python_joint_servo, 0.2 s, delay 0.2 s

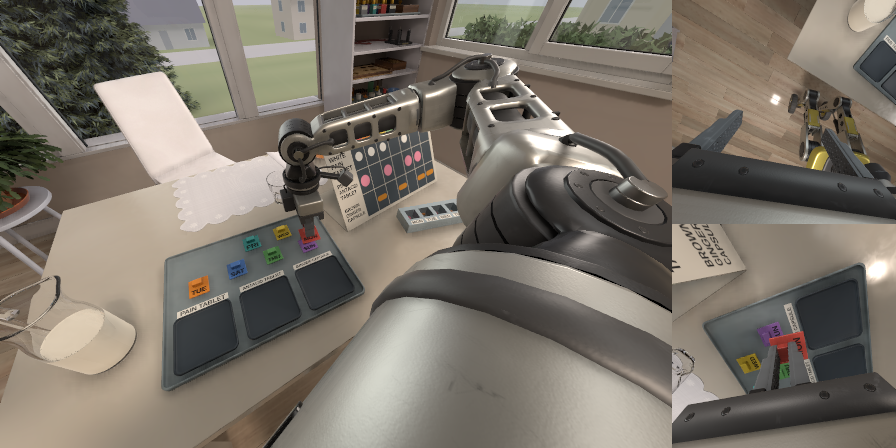R joints 98 66 -110 117 -93 77 -12, 380 -283 851, 0 0 -100, -89 46 0, 13. L joints 35 127 -3 128 136 -97 28, 221 337 1107, 0 0 -100, 0 -100 0, 110. Torso joints 358. Base. Head -48 46. Camera 94 -60 1232, 47 -52 -72, -74 -67 0
right.servo_j([1.705, 1.159, -1.912, 2.048, -1.625, 1.351, -0.204])
right.gripper.move(0.013)
left.servo_j([0.609, 2.214, -0.052, 2.243, 2.382, -1.685, 0.497])
left.gripper.move(0.110)
torso.move(0.358)
base.move(0.000, 0.000, 0.000)
head.move(-0.840, 0.800)

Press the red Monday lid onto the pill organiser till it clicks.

right.servo_j([1.708, 1.523, -1.904, 2.141, -1.675, 1.406, -0.422])
right.gripper.move(0.010)
left.servo_j([0.609, 2.214, -0.051, 2.243, 2.381, -1.684, 0.497])
